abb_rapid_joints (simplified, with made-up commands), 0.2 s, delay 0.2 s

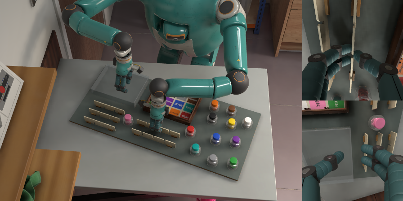R joints 109 46 -64 101 90 -98 75, 488 -43 147, 7 1 -100, 99 7 8, 29, tips 0 -24 145, 12 22 146, -12 22 146. L joints 90 50 -57 93 -104 95 -116, 550 135 40, 7 1 -100, -100 -6 -7, 0, tips 0 9 146, 12 -8 147, -12 -8 147. Torso joints 406. Base. Camera 1479 630 1577, -53 -30 -79, -45 89 -3
T_ROB_R: MoveAbsJ [109.0,45.7,-63.7,100.9,90.3,-98.1,75.1], v10, fine, tool0;
T_ROB_R: g_MoveTo 28.9;
T_ROB_R: Set_thumb [0.0,-23.7,145.1];
T_ROB_R: Set_index [11.5,22.3,146.2];
T_ROB_R: Set_middle [-11.5,22.3,146.2];
T_ROB_L: MoveAbsJ [90.0,49.5,-57.0,93.2,-104.5,95.1,-116.4], v10, fine, tool0;
T_ROB_L: g_MoveTo 0.3;
T_ROB_L: Set_thumb [0.0,9.0,145.7];
T_ROB_L: Set_index [11.5,-8.4,146.9];
T_ROB_L: Set_middle [-11.5,-8.3,146.9];
Set_torso [406.5];
Set_base [0.0,0.0,0.0];

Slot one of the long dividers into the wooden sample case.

T_ROB_R: g_MoveTo 29.5;
T_ROB_R: Set_thumb [0.0,-24.0,145.2];
T_ROB_R: Set_index [11.5,23.3,146.1];
T_ROB_R: Set_middle [-11.5,23.3,146.1];
T_ROB_L: MoveAbsJ [92.3,51.0,-55.4,95.3,-101.7,97.9,-115.1], v150, fine, tool0;
T_ROB_L: g_MoveTo 0.0;
T_ROB_L: Set_thumb [0.0,-19.9,126.2];
T_ROB_L: Set_index [11.5,14.1,133.7];
T_ROB_L: Set_middle [-11.5,14.2,133.6];
Set_base [-0.1,-0.2,0.0];
